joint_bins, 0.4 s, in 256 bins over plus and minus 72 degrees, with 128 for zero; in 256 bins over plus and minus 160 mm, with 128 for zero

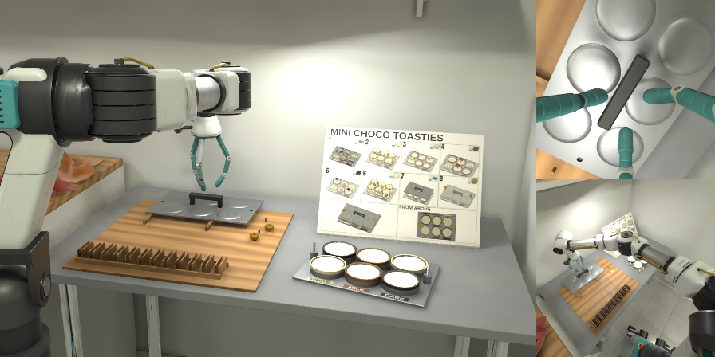R joints 86 28 -92 55 88 -82 43, 748 -285 851, 0 0 -100, 96 -29 0, 41, tips 0 -27 200, 23 13 199, -23 14 199. Torso joints 346. Base. Camera -870 -398 1421, 95 -4 -32, -3 -100 1

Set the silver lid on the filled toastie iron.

125 126 128 125 127 130 127 60 128 128 128 128 128 128 128 128 128 128 128 128 128
